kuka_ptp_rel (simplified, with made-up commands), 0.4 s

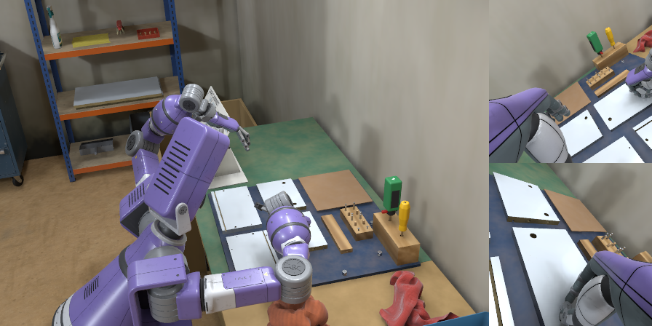R joints 124 9 -84 96 -117 74 -127, 507 145 883, -5 -2 -100, 80 60 -5, 3, tips 15 34 124, 16 59 125, 7 45 62, -10 43 56. L joints 71 102 17 115 108 -98 29, 352 369 1134, 0 0 -100, -100 0 0, 96, tips 15 12 123, 21 -106 124, 4 -106 125, -13 -107 122. Torso joints 287. Base. Camera 121 -1252 1999, 15 86 -49, 98 -20 -6

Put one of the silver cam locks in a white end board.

R: GRIP(8.7)
R: SET_thumb({thumb_x -0.7, thumb_y -8.5, thumb_z 1.3})
R: SET_index({index_x -1.0, index_y 7.3, index_z 1.2})
